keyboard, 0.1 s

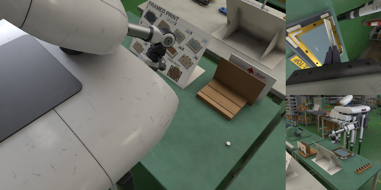R -21 772 671, -53 77 -36, -63 -64 -43, 2. Base. Camera 931, 1 80 61, 100 -1 0

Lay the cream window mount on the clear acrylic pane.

> a3 f4 w1 q1 x1
